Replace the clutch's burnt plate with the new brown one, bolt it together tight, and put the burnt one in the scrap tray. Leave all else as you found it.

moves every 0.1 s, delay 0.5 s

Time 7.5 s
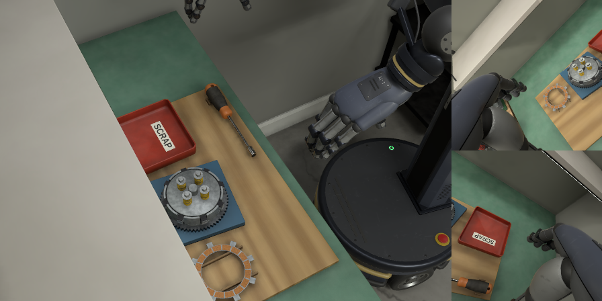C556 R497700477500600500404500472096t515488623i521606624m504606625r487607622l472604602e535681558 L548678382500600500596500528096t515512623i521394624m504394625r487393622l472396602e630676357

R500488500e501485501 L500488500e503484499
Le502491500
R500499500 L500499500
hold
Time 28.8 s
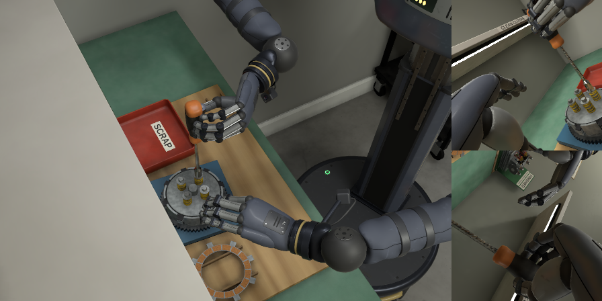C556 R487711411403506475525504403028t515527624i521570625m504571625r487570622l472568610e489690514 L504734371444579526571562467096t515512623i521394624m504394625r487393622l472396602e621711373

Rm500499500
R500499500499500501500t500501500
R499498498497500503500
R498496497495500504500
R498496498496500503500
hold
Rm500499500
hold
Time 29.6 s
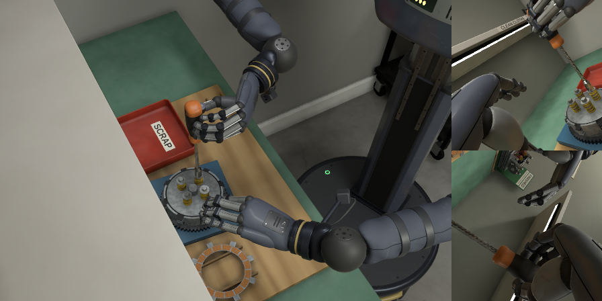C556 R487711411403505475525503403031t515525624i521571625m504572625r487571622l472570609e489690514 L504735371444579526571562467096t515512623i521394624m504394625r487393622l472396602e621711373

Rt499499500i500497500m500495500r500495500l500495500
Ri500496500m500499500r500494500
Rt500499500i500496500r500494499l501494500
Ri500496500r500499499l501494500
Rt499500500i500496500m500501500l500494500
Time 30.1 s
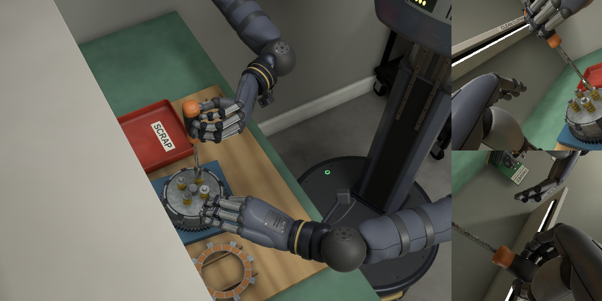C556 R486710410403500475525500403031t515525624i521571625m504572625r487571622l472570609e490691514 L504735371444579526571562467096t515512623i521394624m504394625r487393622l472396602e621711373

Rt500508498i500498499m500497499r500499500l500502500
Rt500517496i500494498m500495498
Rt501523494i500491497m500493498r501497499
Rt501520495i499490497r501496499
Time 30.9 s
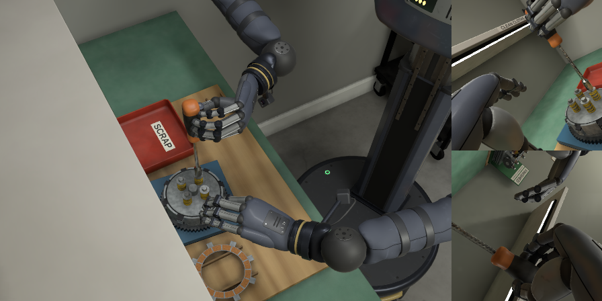C556 R486710410403500475525500403028t516525624i521567625m504568625r487568622l472565610e490691514 L504735371444579526571562467096t515512623i521394624m504394625r487393622l472396602e621711373

R501500500t501524492i500487496m501494498r500495498
R502502500500500501500t503537484i499479493m501490497r501493498e499500497
R504504500500499502500t504541482i499478492m501489496e499499499
R502502501500492502500t504541481i499476491m500488496l500499500
R500500503499485501500
R498499505499481500500
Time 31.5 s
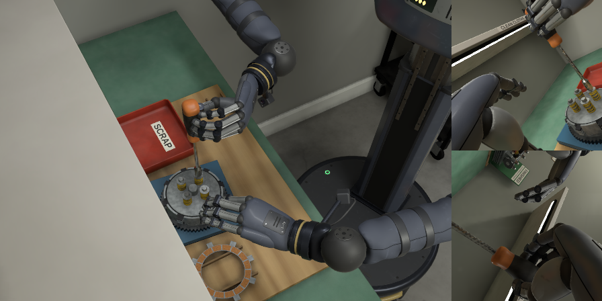C556 R486710410403500475525500403027t516525624i521567625m504568625r487567622l473565610e490691514 L504735371444579526571562467096t515512623i521394624m504394625r487393622l472396602e621711373

R498499504499480500500
R498499503500480500500
R499499502500480500500m501486495r500491497
R499499502499480500500t504538483i500474490
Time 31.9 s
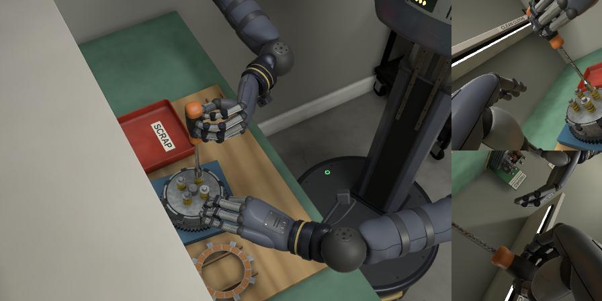C556 R487711410405498468532501405026t516526624i520567625m504568625r488568622l472565610e489690515 L504735371444579526571562467096t515512623i521394624m504394625r487393622l472396602e621711373

R499499502499479500500
R498499502500478500500
R498500502500478500500t504536484m501483492r501488496e498483504
R498500501499478500500
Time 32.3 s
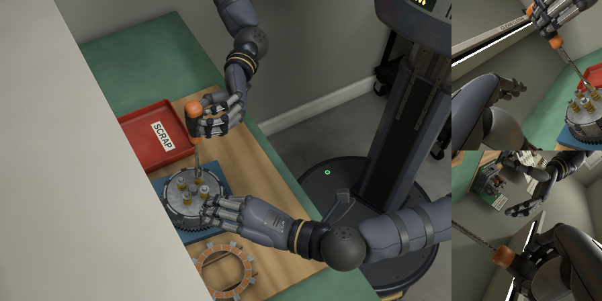C556 R486711411418498443557501418025t516529623i521568626m503569626r487570623l472564610e489680527 L504734371444579526571562467096t515512623i521394624m504394625r487393622l472396602e621711373

R498500501499478499500
R498500501500478499500
R498501501500480500500t503540482m500487495r501492497
R500501501501487500500
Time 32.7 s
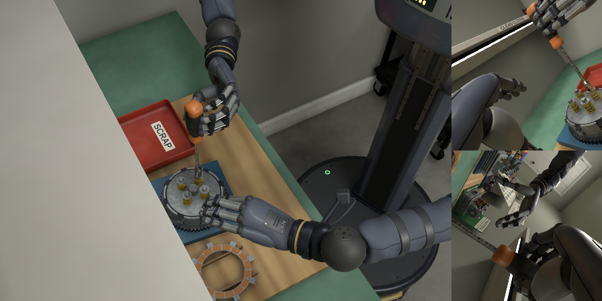C556 R486711411436498423577501436025t516530623i523569626m504570627r487571623l472564610e490673534 L504734371444579526571562467096t515512623i521394624m504394625r487393622l472396602e621711373

hold
hold
hold
R501496500t502538484i496478492m500488496r500494498
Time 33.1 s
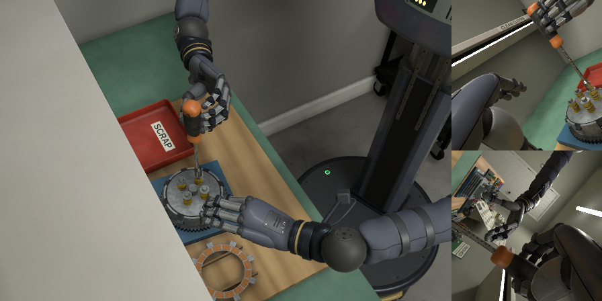C556 R485710411462498408592501462025t517526624i524566625m505567625r487567621l472564610e489668533 L504735371444579526571562467096t515512623i521394624m504394625r487393622l472396602e621712373

R501491499t501533487i497481493m499490496
R501488495499507500500t501529490i498483495m499491497r500495499
R501490492499514500500t501526491i499484495m500492497
R502495492499517500500t500524492r500496499 L501499500
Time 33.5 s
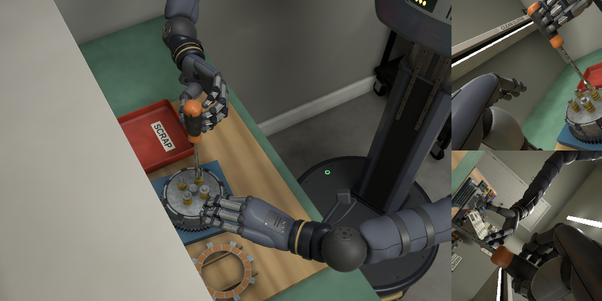C556 R486710411469498405595501469026t517526624i524566625m505568625r488567621l472564610e488667531 L504734371444579526571562467096t515512623i521394624m504394625r487393622l472396602e621712373

R501498492500516500500t499523493i499485495m501493498
R500501492500516500500t499522494e504519501
R500500492500516500500t499521494i500486496m500494498e505524499
R500500492500516500500i500488497r501497499
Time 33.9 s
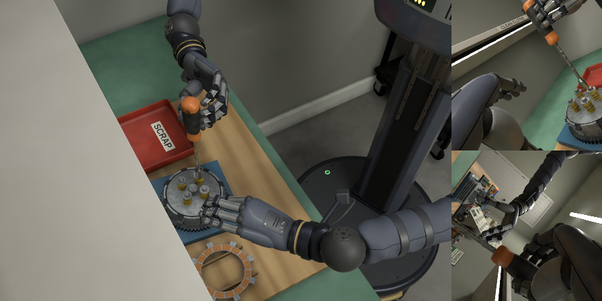C556 R485707410463498407593501462026t517526624i521567625m504567625r488567621l472564610e488667532 L504735371444579526571562467096t515512623i521394624m504394625r487393622l472396602e621712373

R500499492499516500500t499522494
R500500492500516500500t498521494
R499500489500520500500
R498500486500525500500
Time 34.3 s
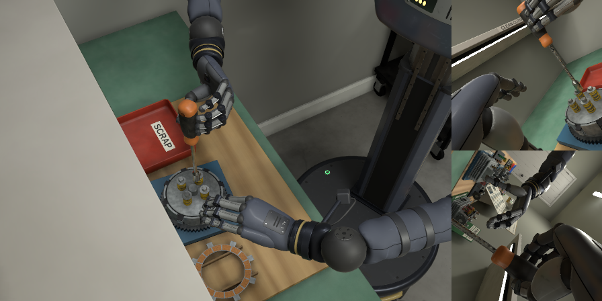C556 R484707407442498419581501441027t517525624i521566625m504567625r487566621l472564610e489671533 L504734371444579526571562467096t515512623i521394624m504394625r487393622l472396602e621712373

R498502484501528500500
R498501483501529501500
R498501486501525501500
R499502490501518500500e506520464
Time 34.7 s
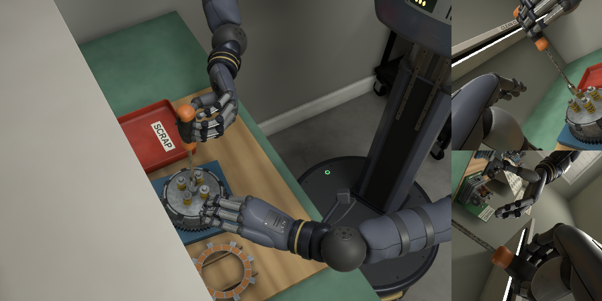C556 R484706404424498435565500424027t517525624i521567625m504567625r488566621l472564610e490680529 L504734371444579526571562467096t515512623i521394624m504394625r487393622l472396602e621712373

R499501496500510500500
R500500499
hold
hold
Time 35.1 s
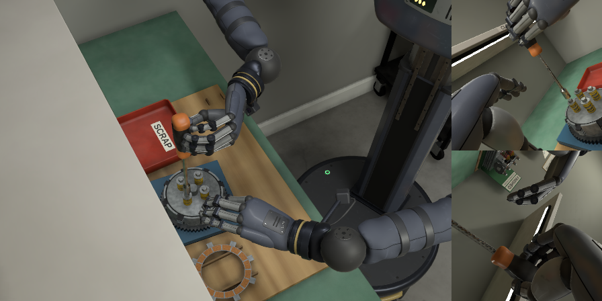C556 R482707398405498469531501405027t516525624i521566625m504567625r488566621l472564610e490693512 L504734371444579526571562467096t515512623i521394624m504394625r487393622l472396602e621712373

hold
R501500500502500499500
R501500500503500499500
hold
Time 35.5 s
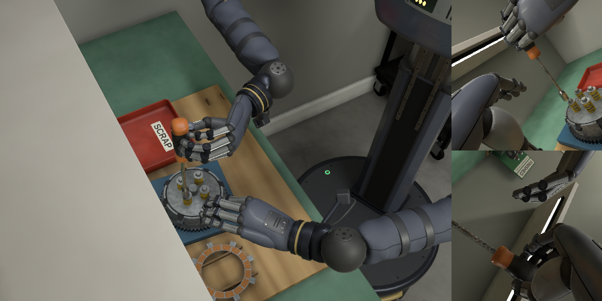C556 R481708397402498482518501402027t516525624i521566625m504567625r488566621l472564610e492699502 L504734371444579526571562467096t515512623i521394624m504394625r487393622l472396602e621711373

R500499500501500500500
hold
hold
R500501500
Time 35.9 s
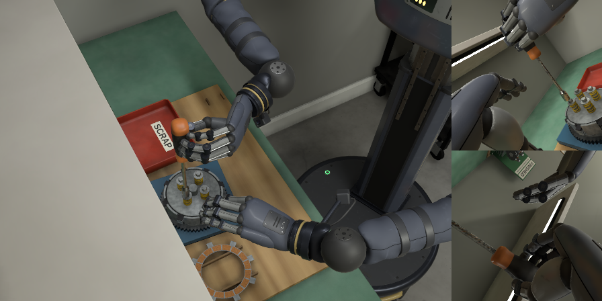C556 R482708397402500482518502402027t516525624i521566625m504567625r488566621l472564610e492699502 L504735371444579526571562467096t515512623i521394624m504394625r487393622l472396602e621712373

R500502500
R500502500
R500502500t497521494r500498500
hold
R501502500
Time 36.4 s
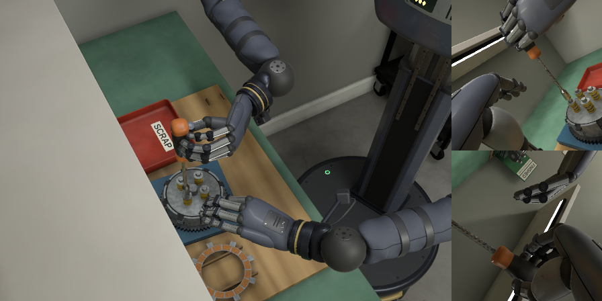C556 R481708397402500482518504402027t516525624i521566625m504567625r488566621l472564610e491698502 L504734371444579526571562467096t515512623i521394624m504394625r487393622l472396602e621711373

R501502500
Rt499521494r500496499
R500502501
hold
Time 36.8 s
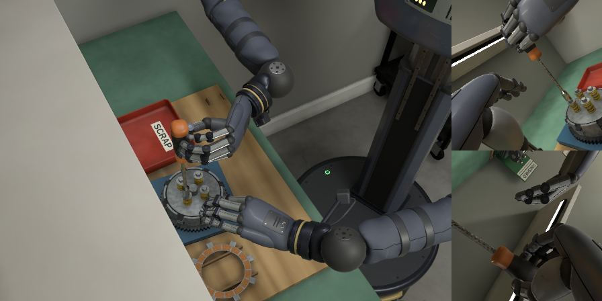C556 R481709397402500482518504402027t516525624i521566625m504567625r488567621l472564610e492699502 L504734371444579526571562467096t515512623i521394624m504394625r487393622l472396602e621711373

hold
R500502500
R500501500501500499500
R500498500t501521494
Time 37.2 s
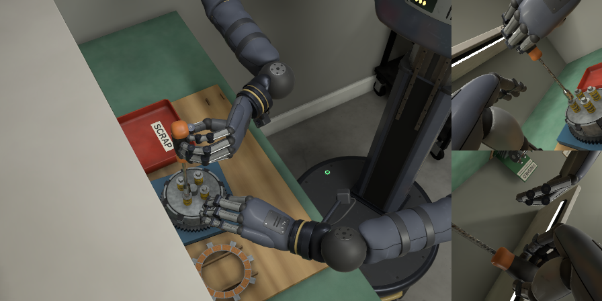C556 R482709397402500482518504402027t514525624i521566625m504567625r487567622l472564610e492699502 L504734371444579526571562467096t515512623i521394624m504394625r487393622l472396602e621711373

R500494500
hold
R500496500
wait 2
R500501500499500501500
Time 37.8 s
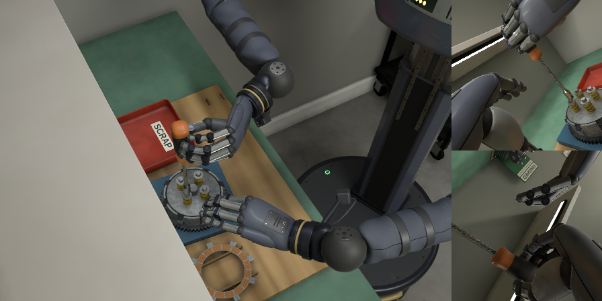C556 R482709397402501481519504402027t515525624i521566625m504567625r487567622l472564610e492699502 L504734371444579526571562467096t515512623i521394624m504394625r487393622l472396602e621712373

R500502500498500502500
R500502500498500501500
R501501500
R501502500
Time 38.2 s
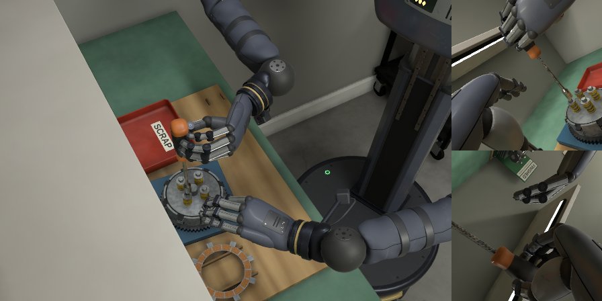C556 R482708397402501482519504402027t515525624i521566625m504567625r487567622l472564610e491698502 L504734371444579526571562467096t515512623i521394624m504394625r487393622l472396602e621712373

Rm501495499
R500502500
R500502500
R500502501
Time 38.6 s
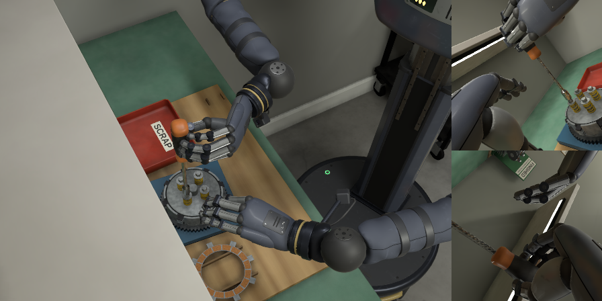C556 R481708397402499482518502402027t515525624i521566625m504567625r487567622l472564610e492699502 L504734371444579526571562467096t515512623i521394624m504394625r487393622l472396602e621711373

R500502501
hold
R500502500
hold
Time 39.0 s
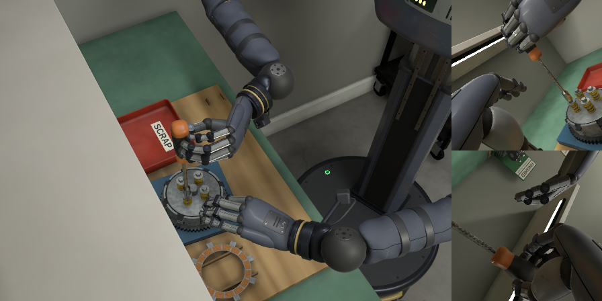C556 R481709397402499482518502402027t515525624i521566625m504568625r487567622l472564610e492699502 L504734371444579526571562467096t515512623i521394624m504394625r487393622l472396602e621711373

hold
R500502499500506500500
R500502498500512500500
R501502496501514499500
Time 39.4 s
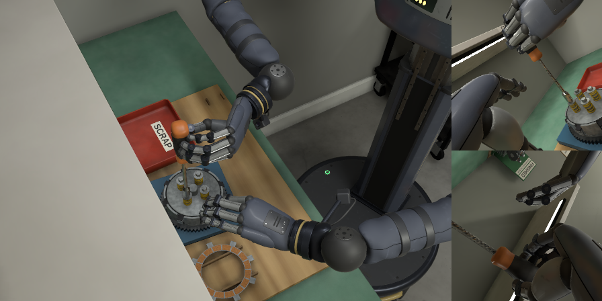C556 R482709397402499482518502402027t515525624i521566625m504568625r487567622l472564610e492699502 L504734371444579526571562467096t515512623i521394624m504394625r487393622l472396602e621711373

R501502496501513499500
R500502498501509500500
hold
hold
hold
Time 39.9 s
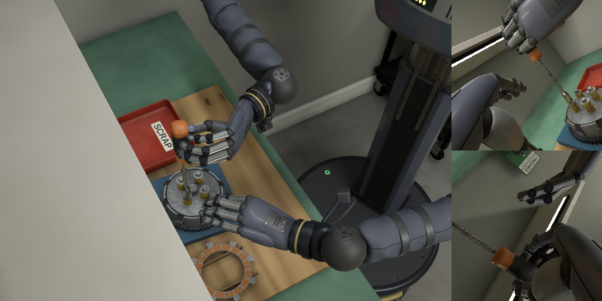C556 R481709397401498490510501401027t515525624i521566625m504568625r487567622l472564610e494702498 L504734371444579526571562467096t515512623i521394624m504394625r487393622l472396602e621711373

R500502502500492500500e493491513
R500502503500484500500
R500501505500481499500
R499501505500481499500
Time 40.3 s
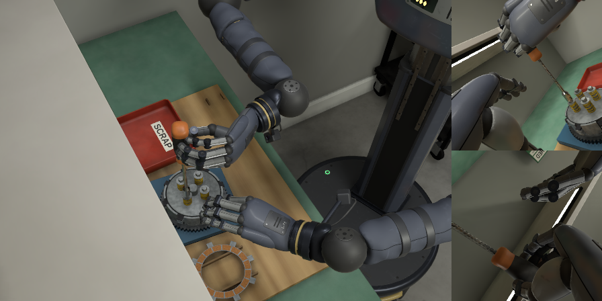C556 R481709396400498502498502400027t515525624i521566625m504568625r487567622l472564610e497706491 L504734371444578526571562467096t515512623i521394624m504394625r487393622l472396602e621711373

R499501504501481500500
R499501503501482500500
R500499502500488500500
hold
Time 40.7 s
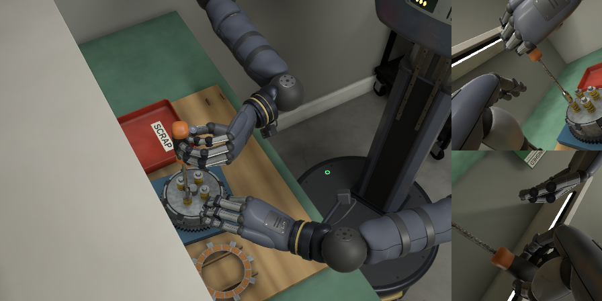C556 R481709396400498491508502400027t515525624i521566625m504568625r487567622l472564610e494702497 L504734371444578526571562467096t515512623i521394624m504394625r487393622l472396602e621711373

hold
hold
R500501500
R500502500
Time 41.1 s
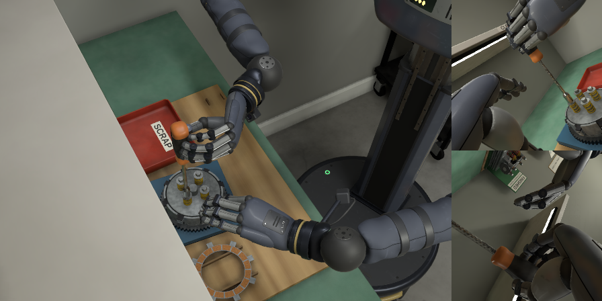C556 R481710397406499465535502406027t516525624i521566625m504568625r487567622l472564610e490694510 L504734371444579526571562467096t515512623i521394624m504394625r487393622l472396602e621712373

R501502500
hold
hold
hold
Rt500511497i499494498m500497499r500498499
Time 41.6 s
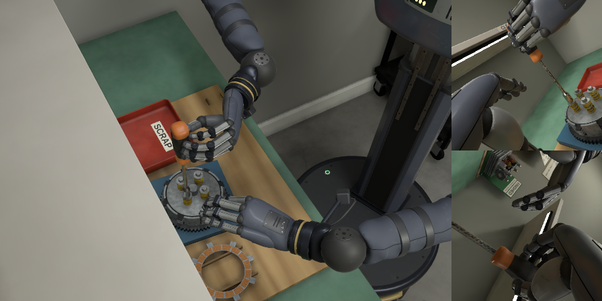C556 R481710397408499461539502408027t516525624i521566625m504568625r487567622l472564610e490693512 L504734371444579526571562467096t515512623i521394624m504394625r487393622l472396602e621711373

Rt501500500i500499500m500499500r500499500
Rt500499500i500502500m500502500r500502500l500502500
Rt500498500i500503500m500503500r500503500l500503500
Rt499498500i500503500m500504500r500504500l500504500
hold
Ri500502500m500501500r500502500l500506500
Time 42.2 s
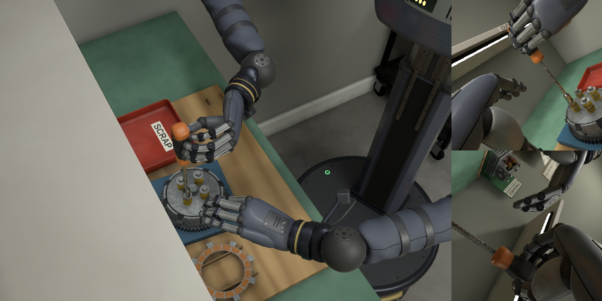C556 R481711397408499461539502408027t516525624i521567625m504568625r487567622l472564610e490693512 L504734371444579526571562467096t515512623i521394624m504394625r487393622l472396602e621711373

Rt500501500l500506500
hold
hold
R498498500499500499500
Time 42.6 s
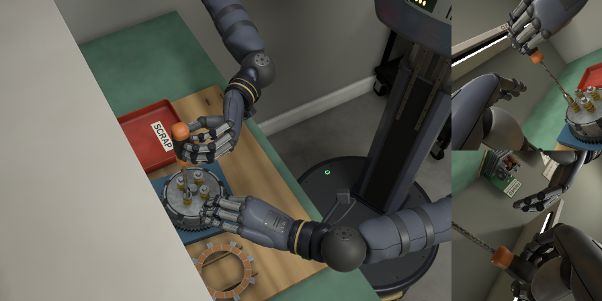C556 R482711397408499461539502408033t516522625i521569625m504570625r487570622l472567610e490693512 L504734371444579526571562467096t515512623i521394624m504394625r487393622l472396602e621711373

R496496500498500498500
hold
Rt499500500
hold
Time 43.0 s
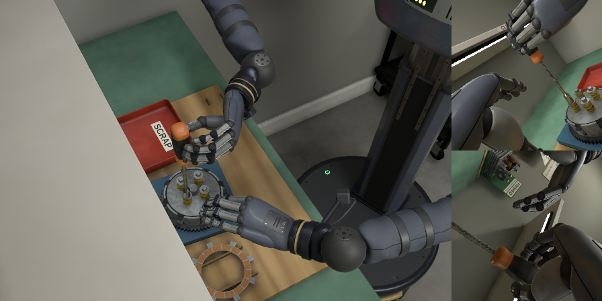C556 R482711397408499461539502408035t516522625i521571625m504572625r487572622l472573610e490693512 L504734371444579526571562467096t515512623i521394624m504394625r487393622l472396602e621711373

hold
hold
hold
Rt500506500i500495500m500495500r500495500l500496500
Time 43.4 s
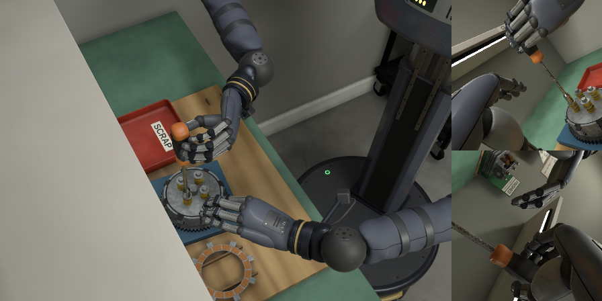C556 R480710397408500461539500408034t516522625i521571625m504572625r487572622l472574610e490693512 L504734371444579526571562467096t515512623i521394624m504394625r487393622l472396602e621711373

hold
Rt500506500i500495500m500495500r500495500l500496500
Rt501506498i500498499m500499499r501499500l500494500
Rt501514496i500495498m500498498r501498499
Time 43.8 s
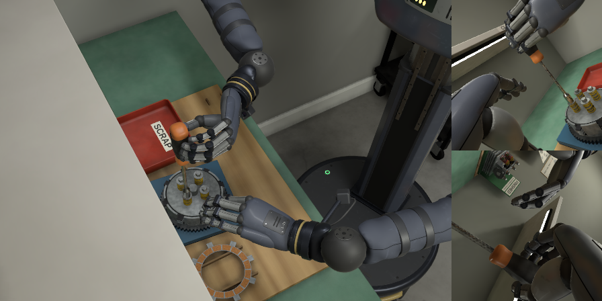C556 R480710397408500461539500408034t515522625i521571625m504572625r487572622l472574610e490693512 L504734371444579526571562467096t515512623i521394624m504394625r487393622l472396602e621711373

Rt502522493i500491497m500495498r501497499
Rt502523493i499489497m500494498
hold
Rt502521494
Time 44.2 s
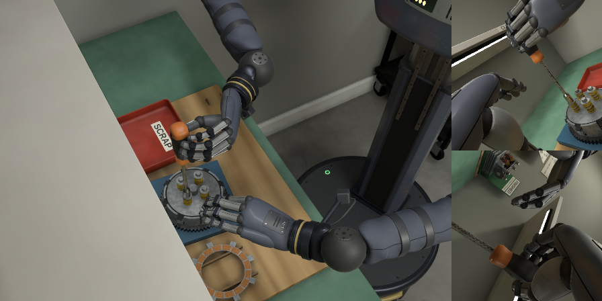C556 R480710397408500461539500408029t515524625i521568626m504568626r487568622l472570610e490693512 L504734371444579526571562467096t515512623i521394624m504394625r487393622l472396602e621711373

hold
hold
Rt503532488i500483495m500491497r500495499
R500500500500499500500t505541481i500478493m500488496r500493498
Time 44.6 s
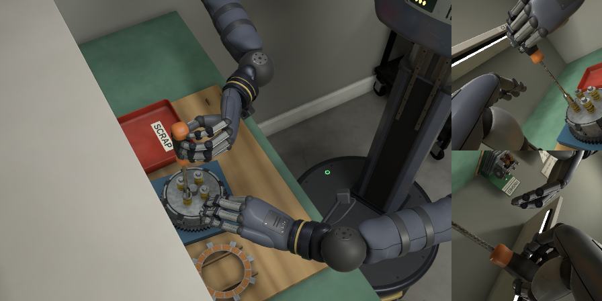C556 R480710397408500461539500408027t515526624i521568625m504569625r488569622l472565610e490693512 L504734371444579526571562467096t515512623i521394624m504394625r487393622l472396602e621711373

R500499501500492500500t505542480i499478492
R499499502500485500500t505542480i499477492m501487495
R498499504499481500500l501498499
R499499503499480500500e499483521
R499499502499480500500i498476491m500486495r501492497l500496499
R500499501500481500500t505539482i498474491m500484494r501490497l500496499
R500499501500482500500e502494511
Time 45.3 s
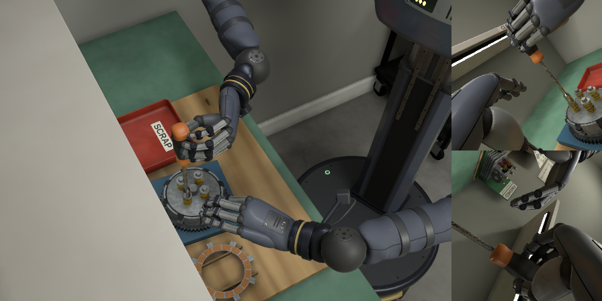C556 R481710397411500455545501411026t515527624i521568625m504569625r487569622l472565610e490691514 L504735371444579526571562467096t515512623i521394624m504394625r487393622l472396602e621711373

R500499500499484499500t505537483i500472489m501482492e498490504
R500499499499484499500
R501499499499482500500e489474492
R501500500500479500500
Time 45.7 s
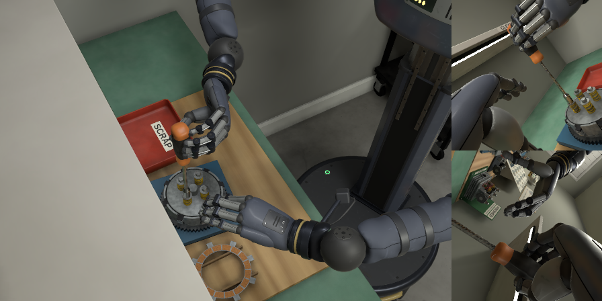C556 R480710398426499433567500426026t515530623i521570626m504571627r487572623l472566609e489685523 L504734371444579526571562467096t515512623i521394624m504394625r487393622l472396602e621712373

R500500501500478499500
R499500501500478499500
R499501501500478499500t504540481i497475490m500485493l499503501
R499501501501479499500e492488478
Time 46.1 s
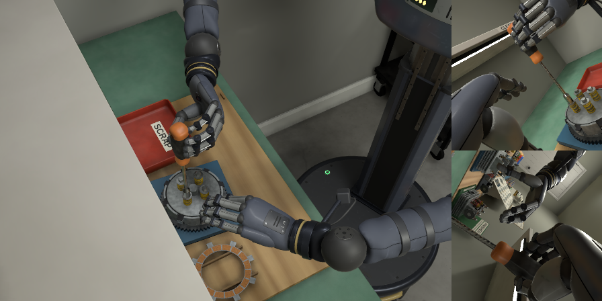C556 R479710398441499419581500441025t516530623i523570626m504571627r487572623l473565609e489681526 L504734371444579526571562467096t515512623i521394624m504394625r487393622l472396602e621711373

R499501501501485499500
R499500501501493500500
hold
hold
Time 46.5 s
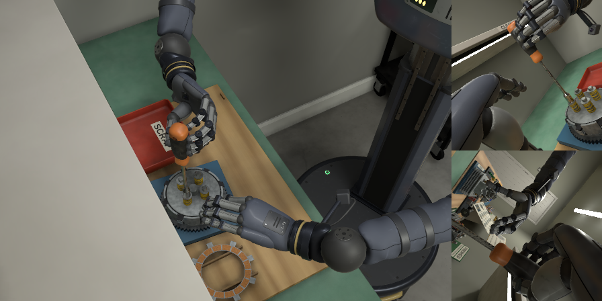C556 R479709398467499406594500467026t516527624i523568626m504569626r487569622l473561608e485671521 L504735371444579526571562467096t515512623i521394624m504394625r487393622l472396602e621711373

R501495501t503538483i498478492m501486494
R501490501501501499500t502533487i498480493m501488495r501492497e499490502
R501489502501507499500t502529489i498482494m500489495l500504502e501490510
R501491504501513500500t501527491i498483495m500490496r501493498e504493519
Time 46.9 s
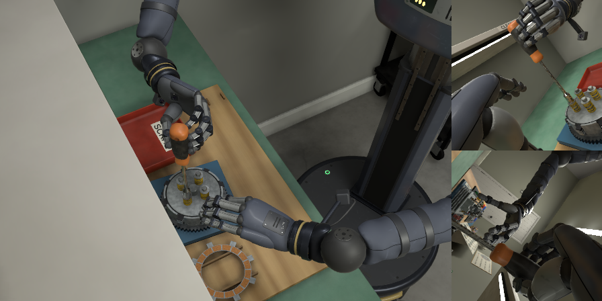C556 R479710398484499401599501484026t516527624i522568625m504569626r487569622l472561608e482668514 L504735371444579526571562467096t515512623i521394624m504394625r487393622l472396602e621712373

R502495506500520500500t500526492i498485496m500491497r500496499
R502497507499524500500t499524493i499486496m500493498l500499499
R502500506500523500500t499524493
R501500504501519500500t498523493i500487497
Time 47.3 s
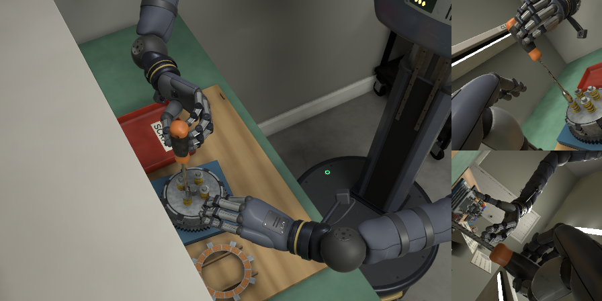C556 R479707398482499402598500482026t516527624i522568625m505569625r488568622l472562608e482666515 L504735371444579526571562467096t515512623i521394624m504394625r487393622l472396602e621712373

R501500503500516500500e508518511
R501500504500516500500t498522493
R501500504500516500500e505515504
R500499503500516501500e502511499
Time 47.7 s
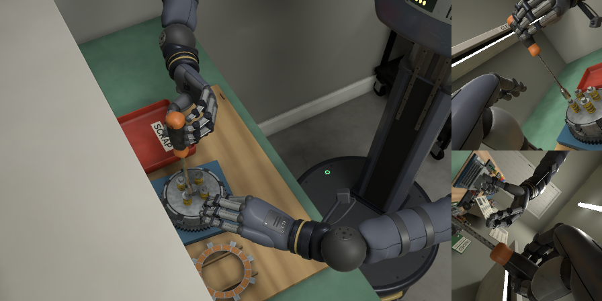C556 R479706401454499411589500454027t517526625i521568625m504568625r487567621l472564609e485667524 L504734371444579526571562467096t515512623i521394624m504394625r487393622l472396602e621711373

R499499503500517501500i499488496m501494498
R499499503500521500500
R499501504500524500500
R500503504501521500500
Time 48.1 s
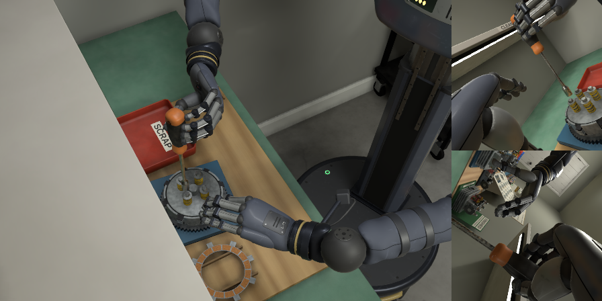C556 R479706403434500425575499434027t516526625i521568626m504568625r487567621l472564609e488674529 L504734371444579526571562467096t515512623i521394624m504394625r487393622l472396602e621711373

R500503503501514500500
R500502502500507501500t498521494i500488497
R500501501500503501500
hold
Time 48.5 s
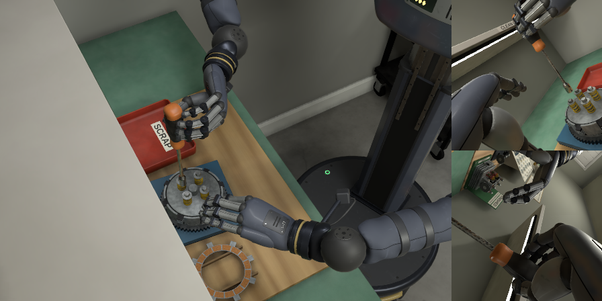C556 R477706405416500446554499416027t516526625i520568625m505568625r487567621l472564609e488678526 L504734371444579526571562467096t515512623i521394624m504394625r487393622l472396602e621711373

hold
hold
hold
hold
